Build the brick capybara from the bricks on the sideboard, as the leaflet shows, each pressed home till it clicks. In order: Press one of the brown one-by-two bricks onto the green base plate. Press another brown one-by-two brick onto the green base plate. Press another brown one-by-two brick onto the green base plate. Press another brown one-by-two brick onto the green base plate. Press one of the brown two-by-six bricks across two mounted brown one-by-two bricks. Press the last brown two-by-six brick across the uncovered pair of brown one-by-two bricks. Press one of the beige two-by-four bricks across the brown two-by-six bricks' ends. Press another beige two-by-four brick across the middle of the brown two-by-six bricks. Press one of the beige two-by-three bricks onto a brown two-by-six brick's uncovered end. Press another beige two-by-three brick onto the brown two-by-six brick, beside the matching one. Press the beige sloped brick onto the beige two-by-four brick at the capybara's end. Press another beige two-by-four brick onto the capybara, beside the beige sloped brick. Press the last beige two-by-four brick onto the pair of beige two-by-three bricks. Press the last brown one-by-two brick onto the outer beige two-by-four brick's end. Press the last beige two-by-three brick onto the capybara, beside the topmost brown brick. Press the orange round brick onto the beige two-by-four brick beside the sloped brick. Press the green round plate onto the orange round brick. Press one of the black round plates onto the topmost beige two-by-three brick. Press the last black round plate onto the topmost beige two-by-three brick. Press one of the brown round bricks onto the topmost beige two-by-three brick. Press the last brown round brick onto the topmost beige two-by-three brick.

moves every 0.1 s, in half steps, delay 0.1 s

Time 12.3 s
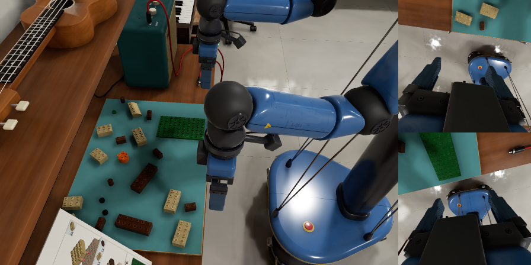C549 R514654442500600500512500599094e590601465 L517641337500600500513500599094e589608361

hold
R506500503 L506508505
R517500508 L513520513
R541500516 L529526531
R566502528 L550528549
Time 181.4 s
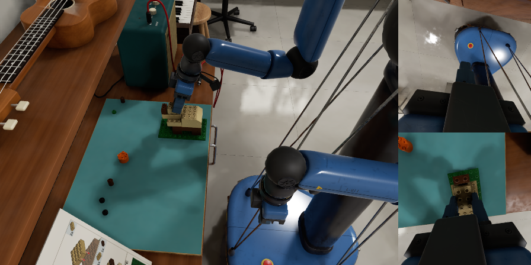C549 R489675429474597502506500600030e581637440 L547679335500600500507500600000e627620328

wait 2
R500504498
R502504498
hold
R504504503
hold
R502504502
R500504502
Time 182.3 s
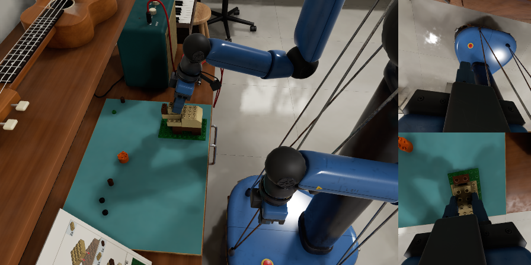C549 R489675429474597501506500600030e582637440 L547679335500600500507500600000e627621328

R498504502
hold
R498504498
hold
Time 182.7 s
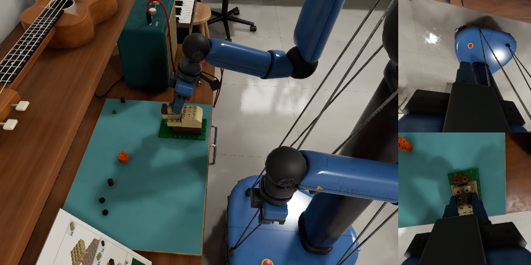C549 R489675429474597502506500600030e581637440 L547679335500600500507500600000e627620328

R500504498
R504504499
hold
R504504501
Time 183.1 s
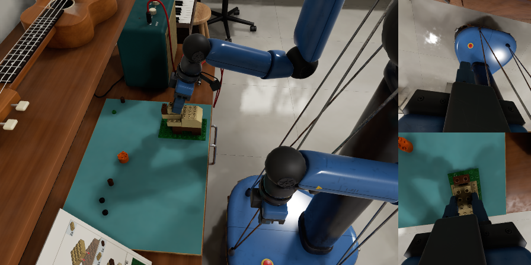C549 R489675429474596502506500600030e582637440 L547679335500600500507500600000e627620328

R503504505
R501504504
R499504504
R496504501
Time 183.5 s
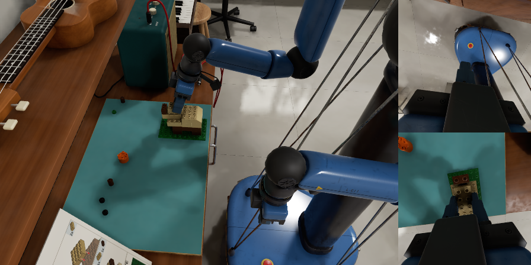C549 R490675429474597501506500600030e582637440 L547679335500600500507500600000e627620328

R496504499
R498504498
R500504498
R502504498
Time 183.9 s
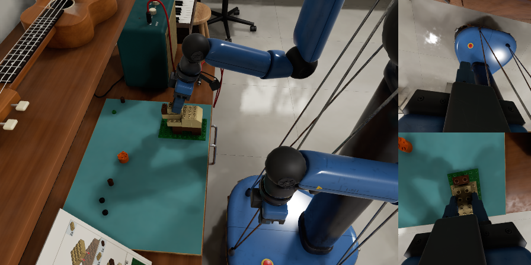C549 R489675429474597502506500600030e581637440 L547679335500600500507500600000e627620328

hold
hold
R504504501
hold
R502504500
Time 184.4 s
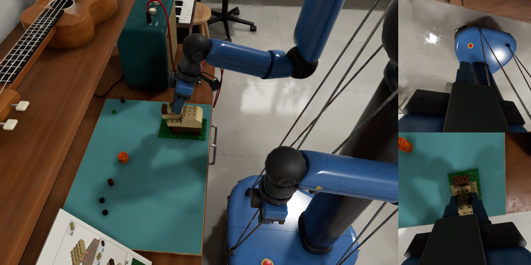C549 R489675429474596502506500600030e581637440 L547679335500600500507500600000e627620328

R500504500
R500504498
R501504496
R503504496
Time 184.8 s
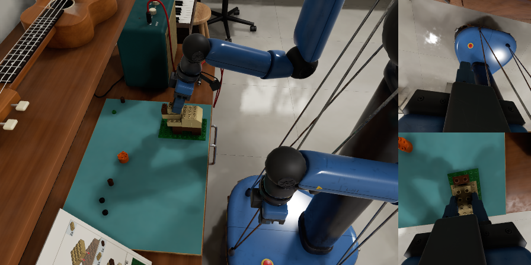C549 R489675429474597502506500600030e581637440 L547679335500600500507500600000e627620328

R505504497
R504504499
R506504501
R504504503
